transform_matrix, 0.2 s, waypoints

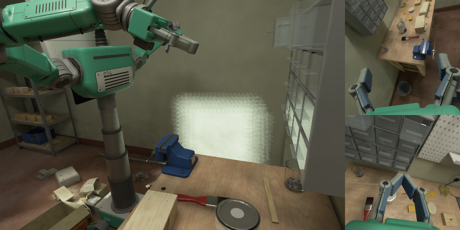R 698 -458 1402, 89 -2 -46, 0 -100 6, 0. L 411 175 1404, 44 -70 -56, -89 -41 -19, 116. Base. Camera 836 -862 1401, -41 86 -32, 91 41 -7
right matrix: 0.457 0.004 0.890 0.698 0.051 -0.998 -0.022 -0.458 0.888 0.056 -0.456 1.402; gripper: 0.000
left matrix: 0.092 -0.894 0.439 0.411 -0.583 -0.406 -0.704 0.175 0.807 -0.191 -0.559 1.404; gripper: 0.116
base: 0.000 0.000 0.000

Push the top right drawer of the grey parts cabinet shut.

right matrix: 0.411 -0.110 0.905 0.747 -0.015 -0.993 -0.115 -0.467 0.912 0.034 -0.410 1.418
left matrix: 0.092 -0.894 0.438 0.411 -0.582 -0.405 -0.705 0.175 0.808 -0.190 -0.558 1.404
